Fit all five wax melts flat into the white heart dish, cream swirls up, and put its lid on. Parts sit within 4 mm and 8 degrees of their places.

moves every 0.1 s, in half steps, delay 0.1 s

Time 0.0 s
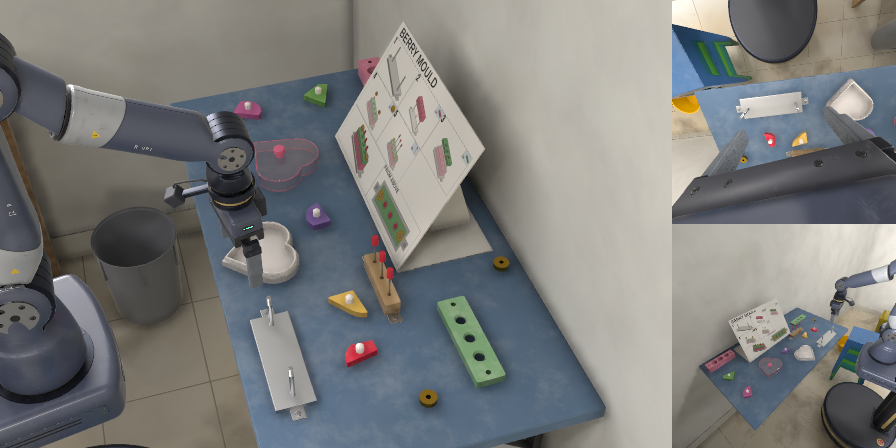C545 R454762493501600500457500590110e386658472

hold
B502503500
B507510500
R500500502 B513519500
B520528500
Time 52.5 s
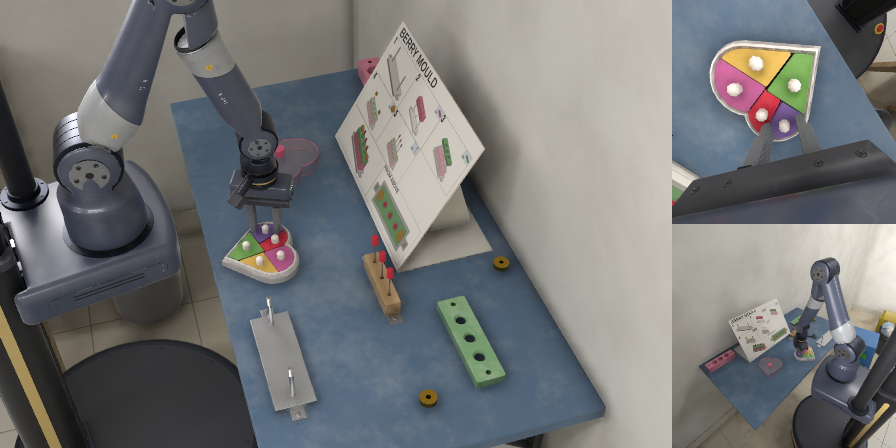C545 R456811559500600500401500515035e432670554

R500444530
R505448560
R507462590500498502500
R508474610
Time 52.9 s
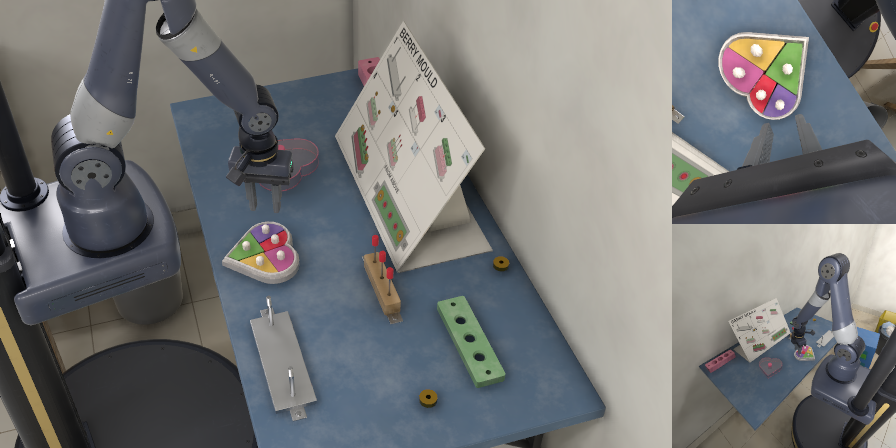C545 R457799569500600500401500515035e421665557

R510480618500498500500
R509484616
R510486618502498500500
R509488614
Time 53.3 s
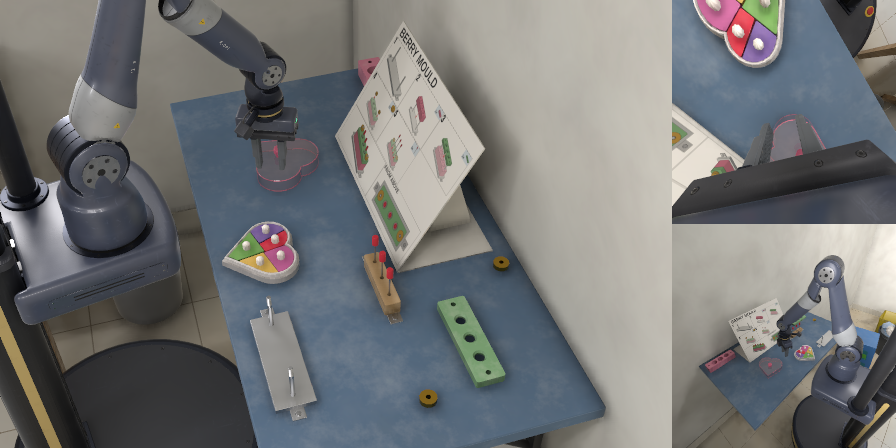C545 R459795595500600499401500514035e419667569

R506506592502498502500
R504524568
R503528536
R501524510
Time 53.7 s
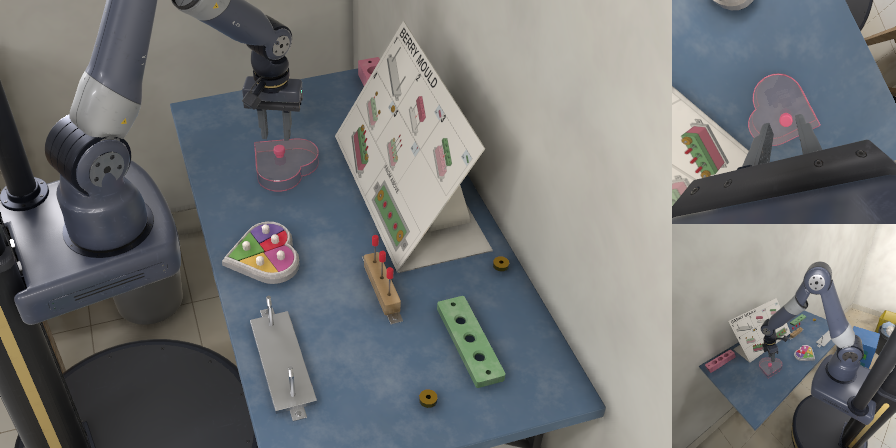C545 R460797613500600500401500512035e423672578

R500516500
R500508498
hold
hold
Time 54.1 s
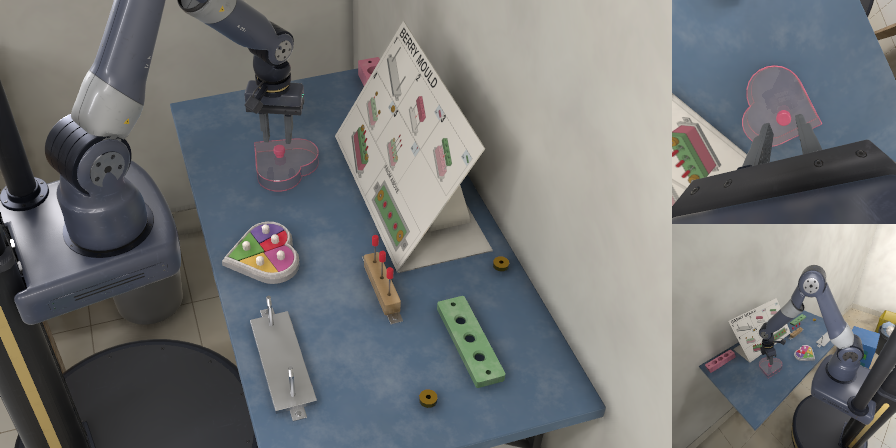C545 R460800614500600500401500512035e424673579

hold
R502520500
R502540502
R502542502
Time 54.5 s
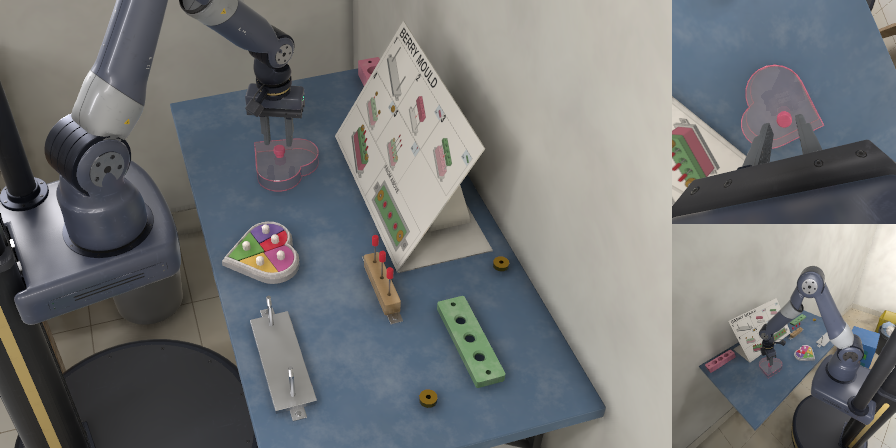C545 R461806614499600500401499512035e426676582

R500532500
R500520498500500498500
R500510498
hold
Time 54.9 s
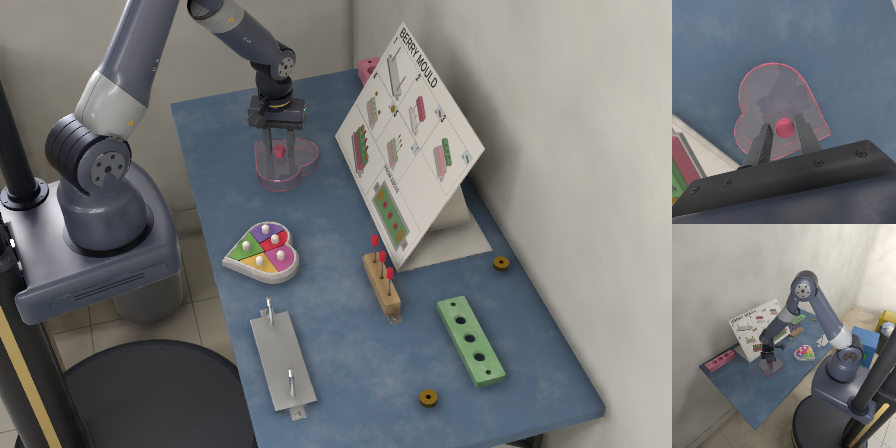C545 R461810614500600500401500512035e429679584

hold
hold
R498498498500500500465
hold
hold
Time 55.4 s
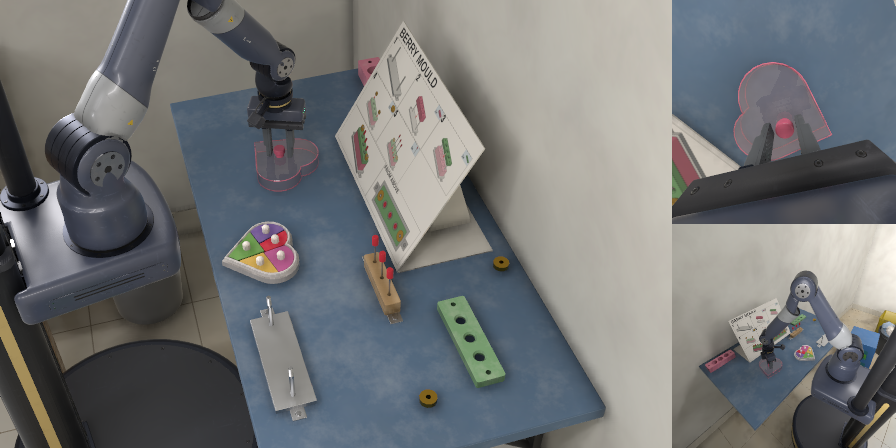C545 R461810614500600500401500512024e429679584

hold
hold
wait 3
R499476494500496500500
R500452484500490500500
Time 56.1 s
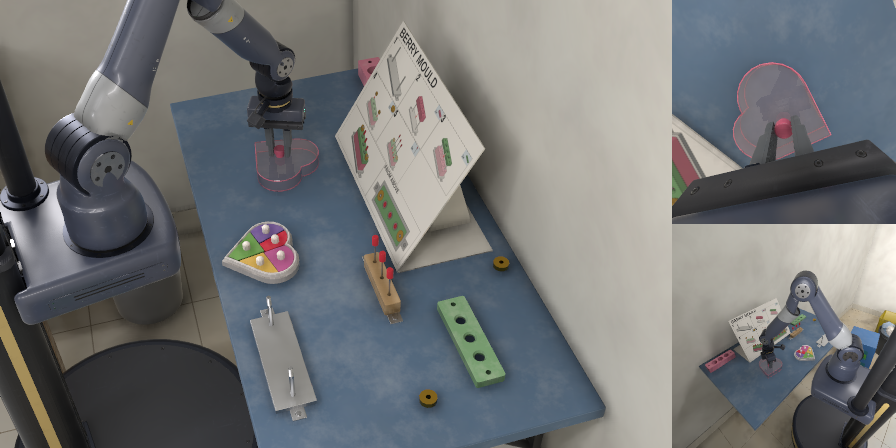C545 R461808614500600500401500511022e428678583

R495446454500480500500
R490454421500470500500
R489466397500462502500
R487476385500456502500
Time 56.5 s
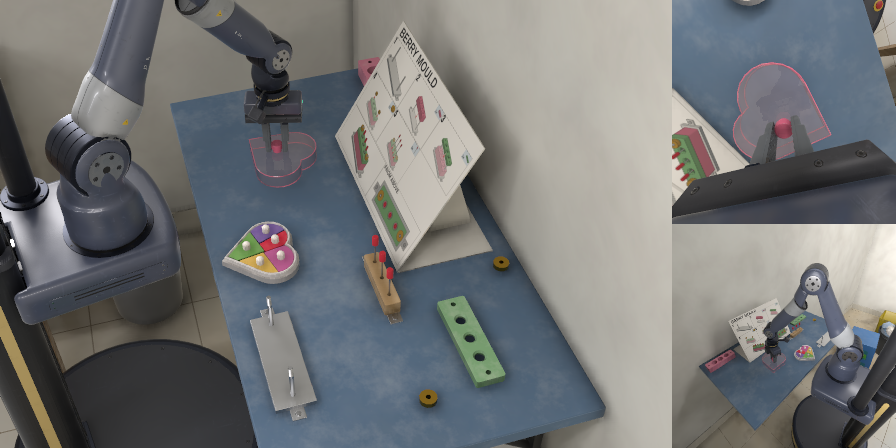C545 R460799602500600500400500494022e422669571

R486480381500452500500
R488480380500450498500
R488480378498450500500
R486482379498452500500
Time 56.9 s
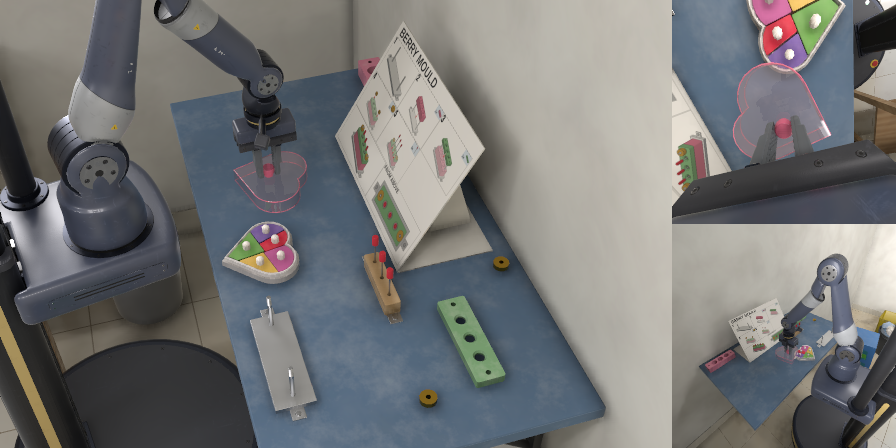C545 R457794573500600501411500454022e416663556

R487486385498456500500
R490492390498460500500
R492514416500468500500
R494536446500478500500
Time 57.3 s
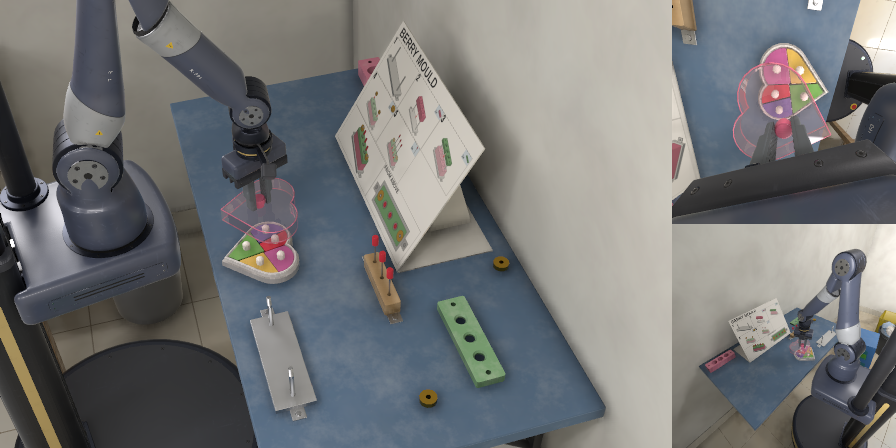C545 R454792552500600501427500432022e413661546

R498548474498488500500
R501546492
R500528498
hold
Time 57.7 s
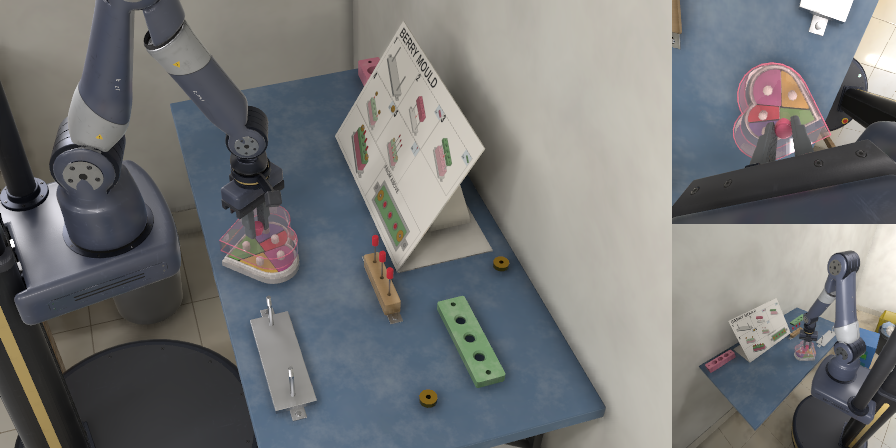C545 R454802547499600500432500426022e423665545

hold
hold
R500500500
hold
hold
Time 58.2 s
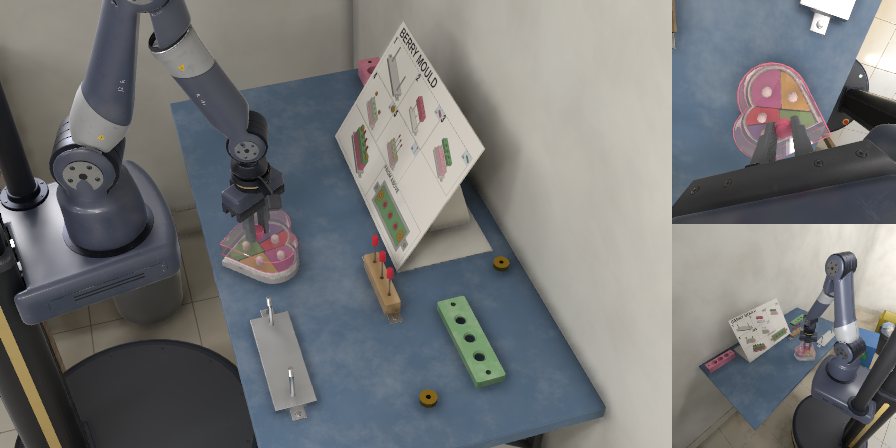C545 R454802547500600500432500426022e423665545

hold
R500504500
R502508500
R502510500
R500510500
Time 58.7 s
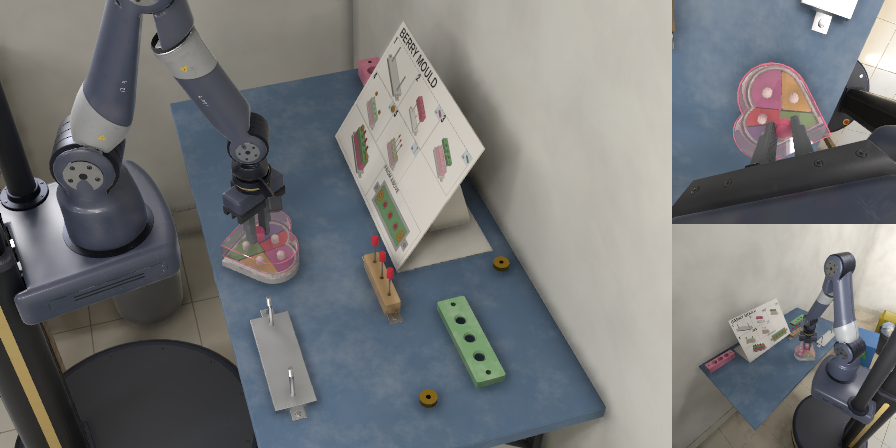C545 R454804547500600500432500426022e425666546

R498512500
R498512500
R500510500500500498500
R500508500
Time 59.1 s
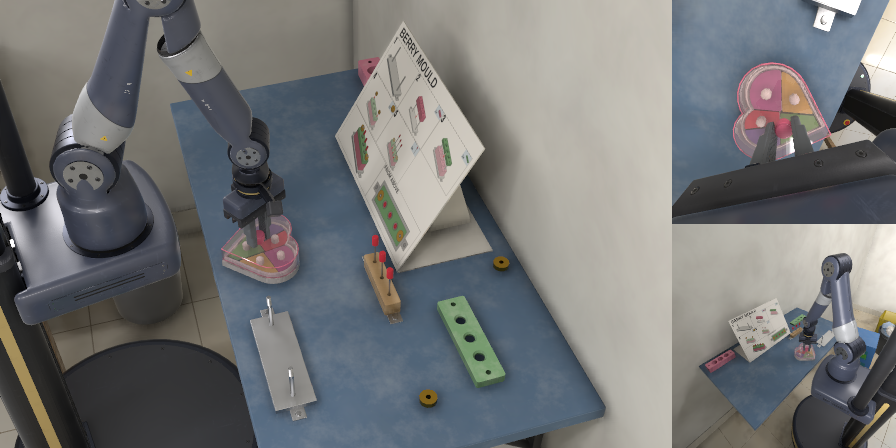C545 R454807547500600500432500426022e428667546

hold
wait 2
R500504500500500500521
hold
hold
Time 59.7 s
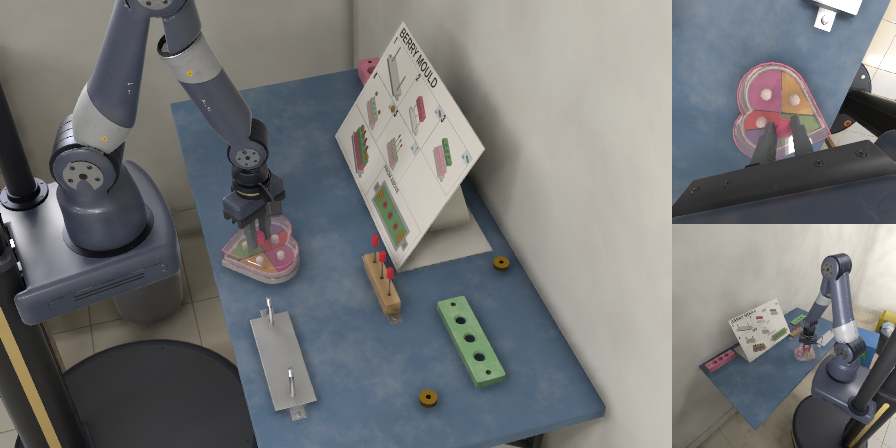C545 R454807547500600500432500426028e429668546

hold
hold
hold
R500496498
R500476498
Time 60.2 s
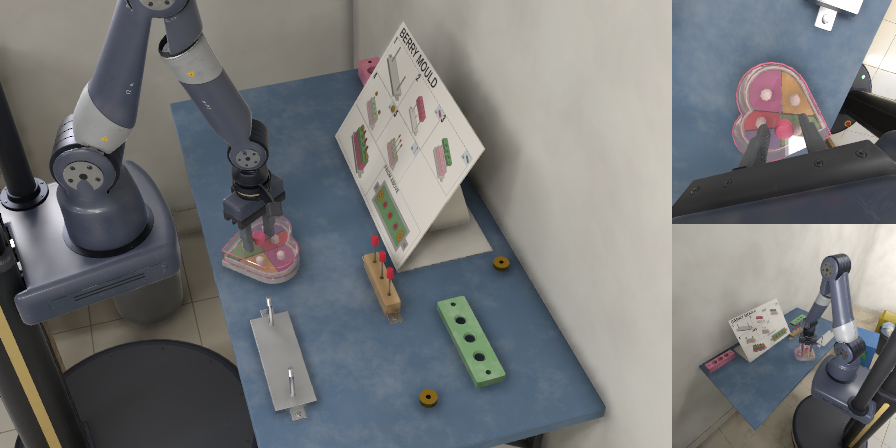C545 R454807547500600500432500426043e428668546

R500450500
R500422500
R498410500
R498422498
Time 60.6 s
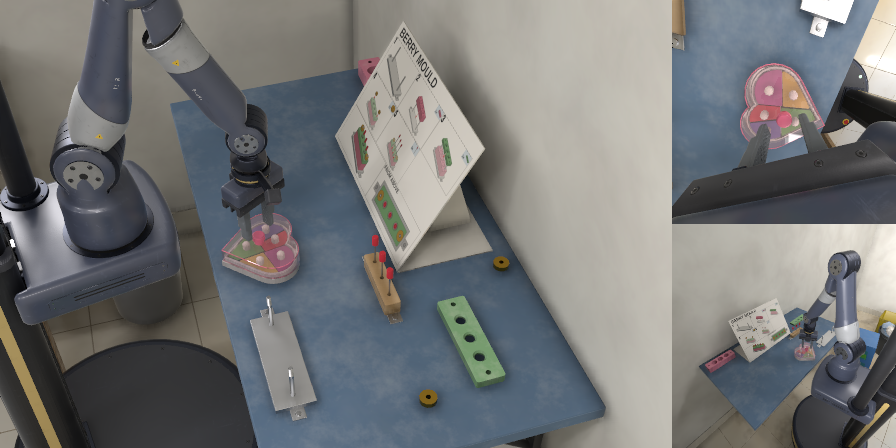C545 R454794547501600500432500426043e410660545

R500444498
R502466500
R500482500
R500492500
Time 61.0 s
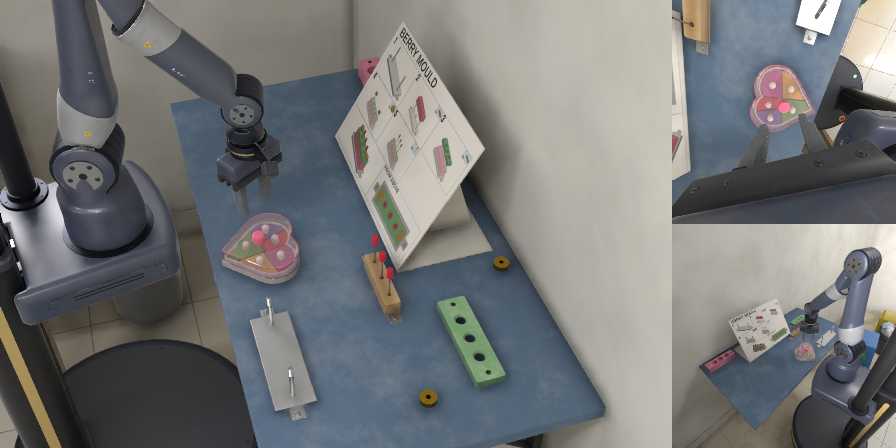C545 R454783547501600500432500426043e401658544

R500496500
R500498500
hold
hold
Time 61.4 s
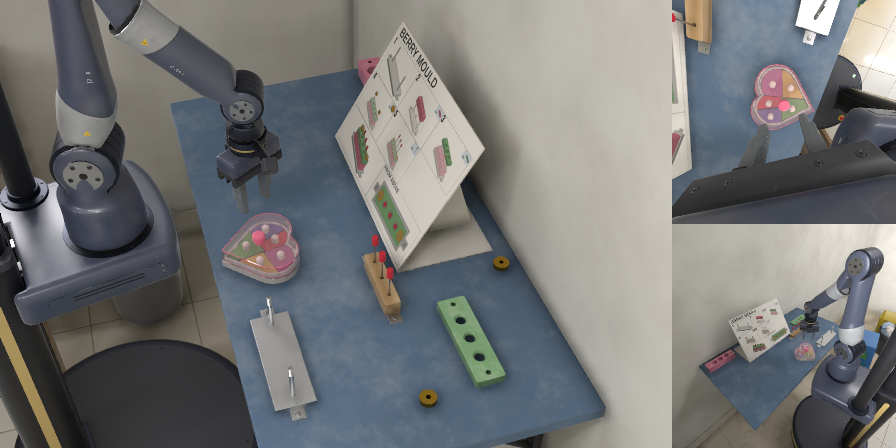C545 R454782547500600500432500426043e400658544

hold
hold
hold
hold
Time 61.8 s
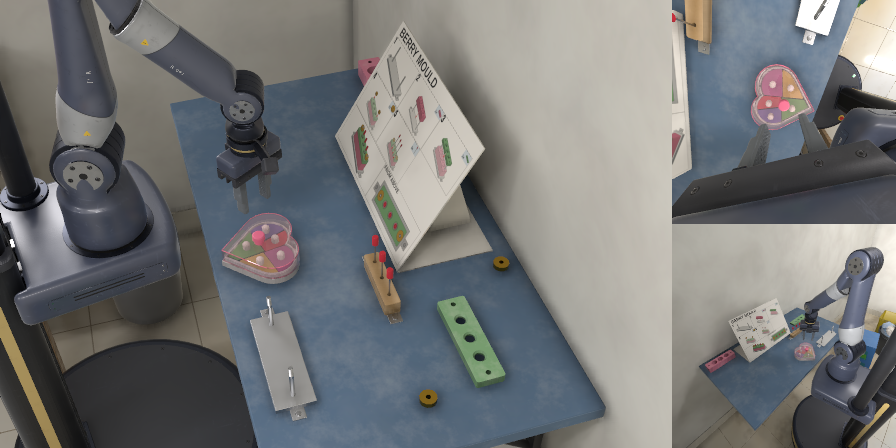C545 R454782547500600500432500426043e400658544

hold
hold
hold
hold
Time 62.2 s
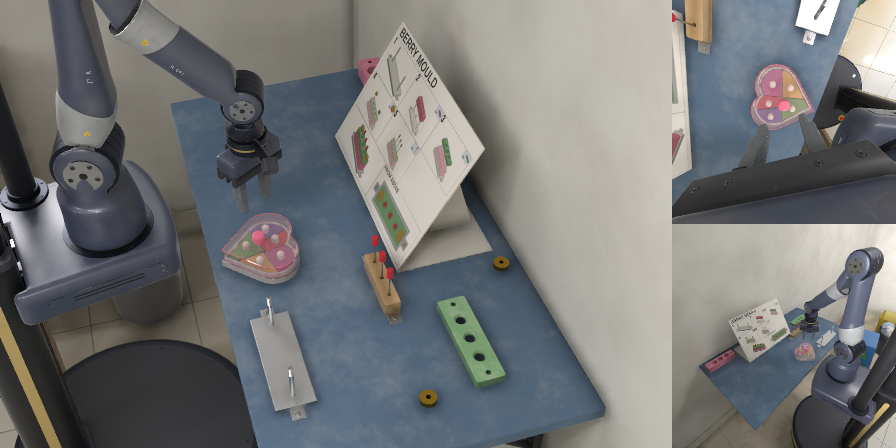C545 R454782547500600500432500426043e400658544

done
